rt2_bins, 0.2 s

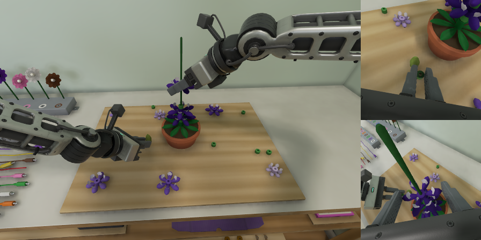R 523 -98 223, 51 54 -67, 73 -68 0, 75. L 495 25 43, 50 -55 -67, -74 -67 0, 15. Base. Head -11 42. Camera 122 -16 460, 73 -14 -67, -19 -98 0

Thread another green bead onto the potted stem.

0 128 128 102 128 128 128 85 128 124 160 128 129 125 223 128 128 128 128 128
